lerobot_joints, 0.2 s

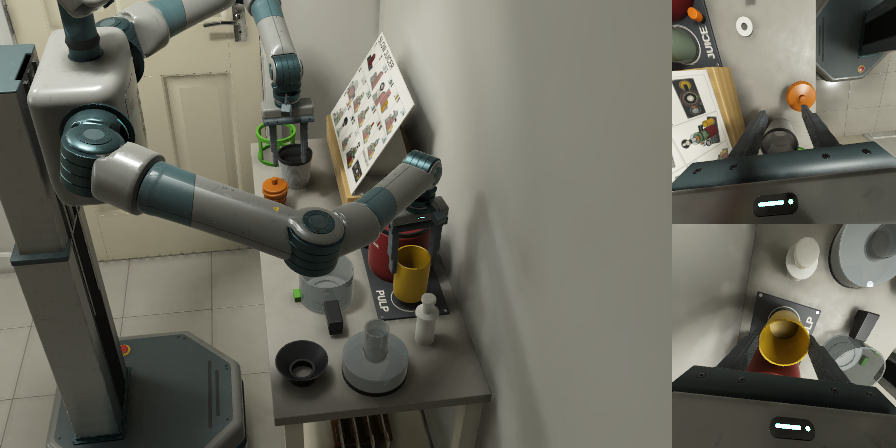R joints 76 28 -83 76 -102 87 -50, 708 -189 120, 0 0 -100, -99 -13 0, 83. L joints 98 47 -115 129 -97 72 -6, 466 221 159, 0 0 -100, -100 -4 0, 64. Torso joints 741. Base. Camera 354 -1388 1242, 11 77 -63, 99 -14 0
{"right_j1.pos": 76.2, "right_j2.pos": 28.2, "right_j3.pos": -83.4, "right_j4.pos": 75.7, "right_j5.pos": -102.0, "right_j6.pos": 87.1, "right_j7.pos": -50.4, "right_grip.pos": 65, "left_j1.pos": 98.2, "left_j2.pos": 46.6, "left_j3.pos": -114.7, "left_j4.pos": 128.5, "left_j5.pos": -97.4, "left_j6.pos": 72.0, "left_j7.pos": -5.9, "left_grip.pos": 50, "t1.pos": 741.3, "forward.pos": 0.0, "left.pos": 0.0, "turn_left.pos": 0.0}

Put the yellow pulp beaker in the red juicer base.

{"right_j1.pos": 76.1, "right_j2.pos": 28.3, "right_j3.pos": -83.4, "right_j4.pos": 75.8, "right_j5.pos": -102.0, "right_j6.pos": 87.1, "right_j7.pos": -50.5, "right_grip.pos": 57, "left_j1.pos": 98.2, "left_j2.pos": 46.4, "left_j3.pos": -114.6, "left_j4.pos": 128.4, "left_j5.pos": -97.3, "left_j6.pos": 72.0, "left_j7.pos": -5.8, "left_grip.pos": 50, "t1.pos": 741.3, "forward.pos": 0.0, "left.pos": 0.0, "turn_left.pos": 0.0}
